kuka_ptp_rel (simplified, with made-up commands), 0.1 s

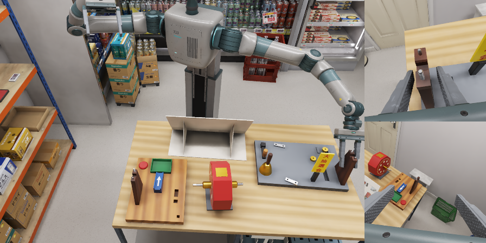R joints 91 52 -29 127 -86 90 23, 511 -196 611, 65 56 -51, 72 -66 20, 128. L joints 117 116 -119 70 -77 41 -32, 325 953 127, 65 26 -71, 38 -93 0, 48. Torso joints 801. Base. Camera 1337 665 1216, -60 -35 -72, -48 88 -3

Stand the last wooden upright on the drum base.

L: PTP_REL {A1 0.13, A2 -0.14, A3 -0.34, A4 -0.17, A5 0.21, A6 -0.19, A7 -0.12}
